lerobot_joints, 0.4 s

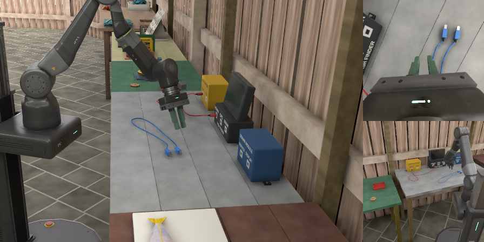R joints -22 45 97 -45 32 96, 608 84 65, 35 -26 -90, -60 -80 0, 21. Torso joints 494. Base. Camera 970 -1398 679, -22 91 -36, 97 25 3
{"j1.pos": -22.1, "j2.pos": 45.1, "j3.pos": 97.0, "j4.pos": -44.7, "j5.pos": 31.7, "j6.pos": 96.3, "grip.pos": 19, "t1.pos": 494.0, "forward.pos": 0.0, "left.pos": 0.0, "turn_left.pos": 0.0}

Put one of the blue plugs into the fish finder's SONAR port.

{"j1.pos": -13.4, "j2.pos": 46.1, "j3.pos": 96.3, "j4.pos": -45.5, "j5.pos": 32.4, "j6.pos": 98.7, "grip.pos": 19, "t1.pos": 494.0, "forward.pos": 0.0, "left.pos": 0.0, "turn_left.pos": 0.0}
